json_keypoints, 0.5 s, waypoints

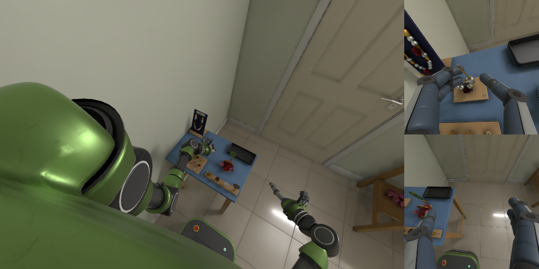R 465 -189 275, 76 11 -64, 14 -99 0, 126, tips 0 -75 146, 12 74 147, -12 74 147. L 593 293 98, 78 11 -61, -13 -93 -34, 28, tips 0 23 145, 12 -22 146, -12 -22 147. Base. Head 32 56. Camera 92 39 1024, 47 30 -83, 54 -84 0
{"right": {"points": [374.2, -202.2, 352.4, 454.6, -116.8, 275.2, 475.7, -261.3, 275.3], "thumb": [0.0, -74.9, 145.6], "index": [11.5, 73.7, 146.7], "middle": [-11.5, 73.7, 146.7]}, "left": {"points": [499.2, 278.8, 171.0, 590.2, 270.1, 89.6, 596.4, 315.0, 105.9], "thumb": [0.0, 23.0, 145.1], "index": [11.5, -22.0, 146.4], "middle": [-11.5, -22.5, 146.6]}, "base": [0.0, 0.0, 0.000], "head": [0.567, 0.972]}

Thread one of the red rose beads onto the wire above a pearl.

{"right": {"points": [374.1, -202.1, 352.4, 454.6, -116.6, 275.2, 475.6, -261.2, 275.4], "index": [11.5, 73.6, 146.8], "middle": [-11.5, 73.6, 146.8]}, "left": {"points": [490.9, 269.9, 248.0, 581.3, 271.0, 166.1, 582.3, 313.2, 179.8], "thumb": [0.0, 22.9, 144.9], "index": [11.5, -20.9, 146.4], "middle": [-11.5, -20.4, 146.6]}, "base": [0.1, 0.1, 0.000], "head": [0.566, 0.972]}
